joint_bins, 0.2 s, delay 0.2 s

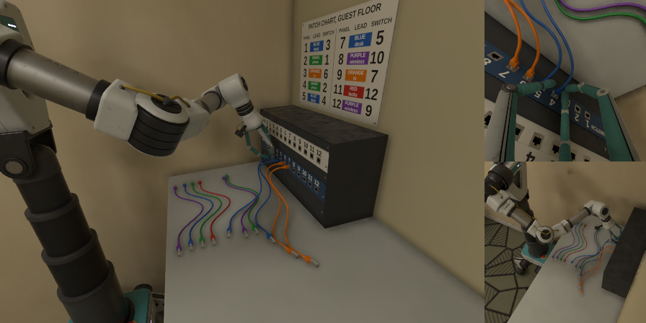R joints 56 7 -74 78 33 -79 -32, 698 86 921, 42 7 -91, -16 99 0, 16, tips 0 -29 199, 6 3 199, -6 3 200. Torso joints 481. Base. Camera 395 -685 1262, 22 89 -40, 96 -27 -6

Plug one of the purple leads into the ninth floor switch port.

127 132 131 146 126 113 139 21 128 128 128 128 128 128 128 128 128 128 128 128 128
